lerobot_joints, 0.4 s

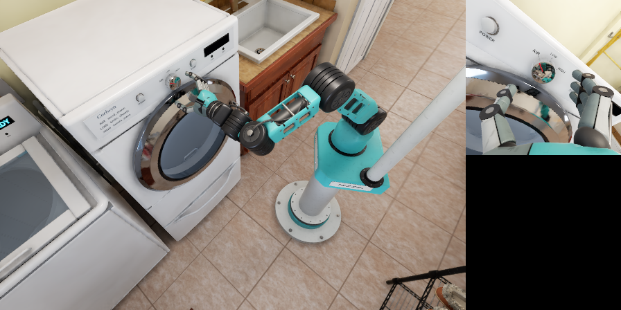R joints -39 41 79 74 -8 79, 654 147 1256, 84 -54 0, -42 -65 63, 83, tips 0 -50 122, 19 48 123, 0 48 123, -19 48 123. Camera 384 700 1785, 12 -53 -84, -98 -17 -4
{"j1.pos": -39.5, "j2.pos": 40.8, "j3.pos": 78.6, "j4.pos": 74.3, "j5.pos": -8.5, "j6.pos": 78.9, "grip.pos": 78, "thumb_x.pos": 0.0, "thumb_y.pos": -49.5, "thumb_z.pos": 122.0, "index_x.pos": 19.3, "index_y.pos": 48.2, "index_z.pos": 122.9, "middle_x.pos": 0.0, "middle_y.pos": 48.0, "middle_z.pos": 122.8, "ring_x.pos": -19.3, "ring_y.pos": 48.0, "ring_z.pos": 123.2}

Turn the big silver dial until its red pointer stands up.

{"j1.pos": -38.4, "j2.pos": 41.4, "j3.pos": 77.1, "j4.pos": 73.2, "j5.pos": -8.9, "j6.pos": 77.8, "grip.pos": 72, "thumb_x.pos": 0.0, "thumb_y.pos": -46.5, "thumb_z.pos": 122.0, "index_x.pos": 19.3, "index_y.pos": 42.2, "index_z.pos": 122.9, "middle_x.pos": 0.0, "middle_y.pos": 42.0, "middle_z.pos": 122.8, "ring_x.pos": -19.3, "ring_y.pos": 43.0, "ring_z.pos": 123.1}
